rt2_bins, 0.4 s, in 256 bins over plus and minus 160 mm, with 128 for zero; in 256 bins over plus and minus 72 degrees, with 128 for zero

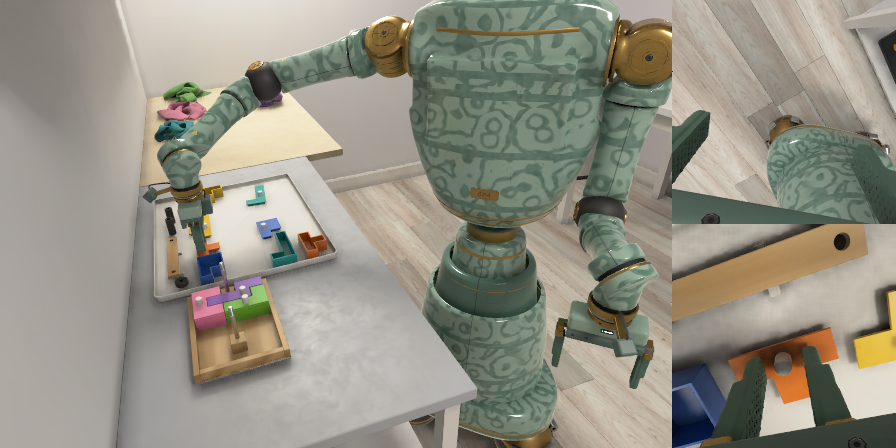R 425 -591 791, 0 0 -100, -76 -65 0, 29. L 401 254 710, 0 0 -100, 0 -100 0, 110. Base. Camera 1103 162 1373, -75 -42 -51, -45 89 -7

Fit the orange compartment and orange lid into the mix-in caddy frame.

0 128 128 127 128 128 128 187 128 128 128 128 128 128 0 128 128 128
